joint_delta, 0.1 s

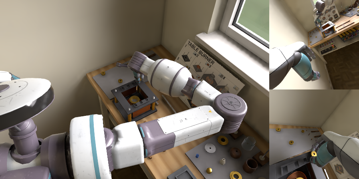R joints 101 86 -79 127 52 -73 73, 609 -455 135, 0 2 -100, 90 -44 0, 16, tips 21 39 153, 34 76 154, 9 75 154. L joints 121 75 -83 137 97 -60 4, 500 178 256, 1 0 -100, -50 86 -1, 58, tips 21 -19 153, 30 -97 154, 6 -97 155. Torso joints 451. Base. Camera -311 -256 1100, 65 -12 -75, -19 -98 0

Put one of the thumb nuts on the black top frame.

R515424493488480279765486t500505499i499498499m500499500 L500499500499500500500499t500500500i501500500m500500499 B500500500
